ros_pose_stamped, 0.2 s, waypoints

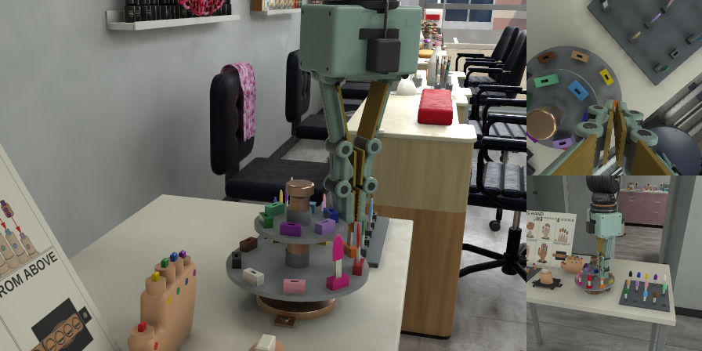R 608 -153 968, 0 0 -100, -76 -65 0, 3. Camera 515 586 1215, 26 -93 -28, -96 -27 2
pose: {position: {x: 0.6077, y: -0.1529, z: 0.9679}, orientation: {x: -0.907, y: 0.421, z: 0.000, w: 0.001}}
gripper: {position: 0.0025}

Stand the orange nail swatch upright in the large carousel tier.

pose: {position: {x: 0.6075, y: -0.1530, z: 0.9681}, orientation: {x: -0.907, y: 0.421, z: -0.001, w: 0.001}}
gripper: {position: 0.0175}
